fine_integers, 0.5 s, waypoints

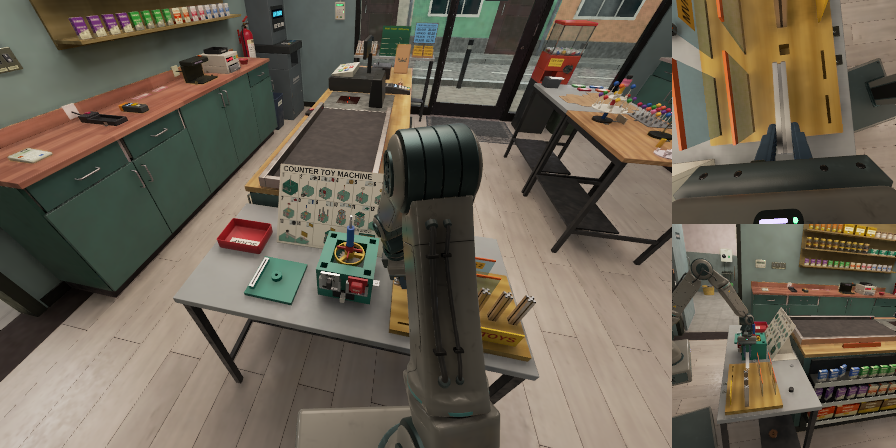R 487 -68 78, -9 -31 -95, -96 27 0, 19. Base. Head -1 41. Camera 8 148 733, 75 -2 -66, -3 -100 0
48736,-6800,7840,17344,-22847,2864,1925,0,0,0,-254,7242

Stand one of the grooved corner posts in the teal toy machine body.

56239,1696,20277,20371,-26857,-3096,0,3,0,-1,-276,7247
